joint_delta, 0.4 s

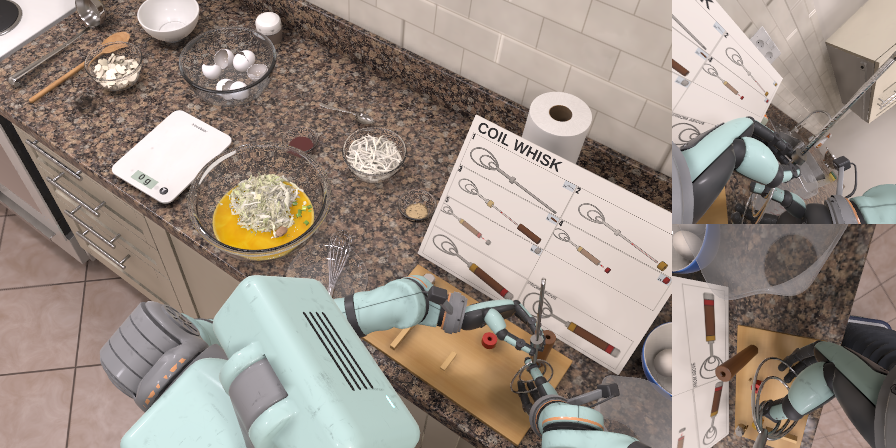R joints 71 69 -96 130 46 -45 -116, 412 -128 109, 64 72 -28, -14 -25 -96, 41, tips 14 11 105, 19 70 106, 2 61 105. L joints 26 12 -36 99 84 -34 59, 418 -116 198, -27 -96 5, -96 28 10, 5, tips 12 -28 105, 19 -45 105, 4 -46 106. Torso joints 370. Base. Camera -136 -192 1197, 45 37 -81, 61 -79 -2

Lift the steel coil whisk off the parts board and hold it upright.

R498500500499497501500485t501519498i499490500m501492498 L500501500501500499502514t501508500i501487500m500490500 B500500500
